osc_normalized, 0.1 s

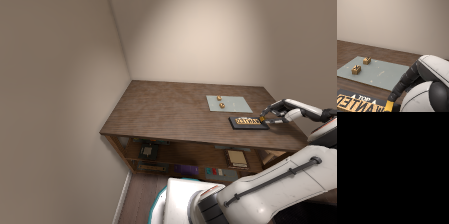R 501 -338 64, 8 56 -82, 99 8 15, 7, tips 21 47 176, 22 87 178, 9 64 89, -14 61 80, -31 59 72. Base. Camera 21 163 546, 69 8 -72, 11 -99 0

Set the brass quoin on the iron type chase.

[0.000, 0.000, 0.000, 0.000, 0.000, 0.000, 1.00, 0.000, 0.000, 0.000, 0.000, 0.000, 0.000, 0.000, 0.000, 0.000, 0.000, 0.000, 0.000, 0.000, 0.000, 0.000, 0.000, 0.000, 0.000]
